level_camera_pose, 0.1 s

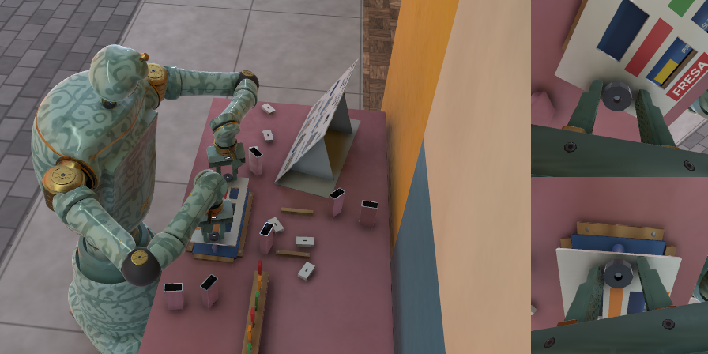R -133 1344 1102, -1 100 1, -98 0 -19, 38. L -105 1343 1339, 0 100 1, -98 0 -21, 38. Base. Camera 2244, 1 71 71, 100 -1 0
R467836526499600501402500481038 L474836585500600501402500479038 B500500500

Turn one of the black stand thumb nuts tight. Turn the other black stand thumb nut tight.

R467836526500600501419500441038 L474836585500600500420500440038
